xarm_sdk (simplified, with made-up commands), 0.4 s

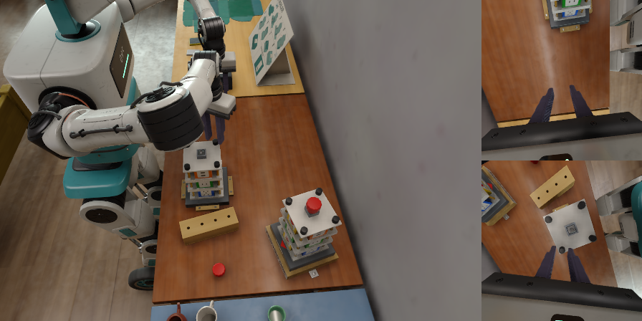R 361 -77 218, 0 0 -100, -86 50 0, 30. L 380 150 179, 0 0 -100, -100 0 0, 41. Base. Camera 391 -721 931, 5 61 -79, 100 -9 -1
right.set_servo_cartesian([361.5, -76.6, 217.7, -179.9, 0.0, -120.3])
right.set_gripper_position(202)
left.set_servo_cartesian([379.8, 150.2, 178.8, 179.9, 0.1, -90.3])
left.set_gripper_position(274)
base.move(0.0, 0.0, 0.0)

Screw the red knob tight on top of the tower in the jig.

right.set_servo_cartesian([358.0, -146.4, 234.0, -180.3, 0.0, -109.8])
right.set_gripper_position(328)
left.set_servo_cartesian([379.6, 150.2, 179.1, 179.9, 0.1, -90.3])
